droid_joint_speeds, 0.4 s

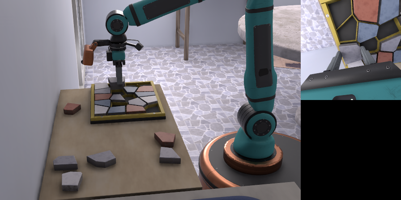R joints -4 1 110 0 69 -3, 647 39 859, 0 0 -100, -11 99 0, 58. Camera 548 1505 1423, -2 -91 -41, -100 2 -1

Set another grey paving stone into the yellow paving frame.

[0.00, 0.02, 0.05, 0.00, -0.07, 0.01, 0.50]
